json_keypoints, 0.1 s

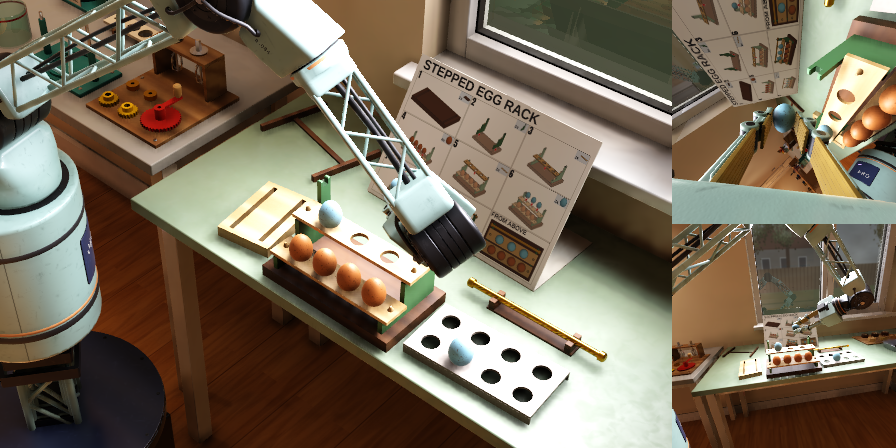R 714 -277 220, 6 89 -46, -70 -29 -65, 42. Base. Camera 320 -1685 1390, 14 75 -65, 98 -18 1
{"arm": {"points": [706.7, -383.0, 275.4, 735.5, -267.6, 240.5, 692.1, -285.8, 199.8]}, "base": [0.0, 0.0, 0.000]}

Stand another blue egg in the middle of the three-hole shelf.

{"arm": {"points": [695.7, -386.8, 258.7, 724.4, -270.1, 229.5, 677.6, -282.5, 194.7]}, "base": [-0.1, 0.0, 0.000]}
